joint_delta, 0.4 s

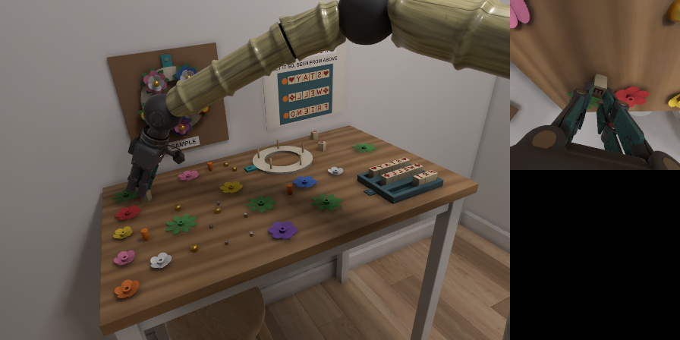R joints 107 -6 51 61 -56 -36 6, 937 290 825, 33 38 -87, -75 66 0, 19. Torso joints 528. Base. Camera 123 391 1235, 77 -44 -46, -53 -84 -9

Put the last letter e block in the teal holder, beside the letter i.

R543534515560492492513492 B500500500
